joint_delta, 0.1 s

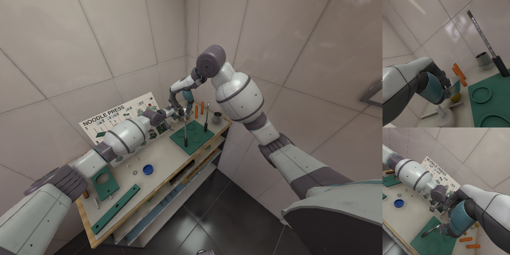R joints 53 31 -26 119 58 -98 6, 612 -107 1164, 0 0 -100, 71 71 0, 40, tips 22 28 153, 33 88 155, 9 88 154. L joints 61 22 -66 76 58 -18 -5, 827 -127 940, 37 -41 -83, -54 64 -55, 0, tips 21 -46 152, 34 -64 155, 10 -66 154. Torso joints 558. Base. Head -15 46. Camera 121 -21 1539, 67 -18 -72, -26 -97 0

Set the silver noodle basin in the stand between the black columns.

R499500499500500500500501t500500500i500501499m500500500 L515532459517771509258500t503479492i497511495m499510495 B500500500
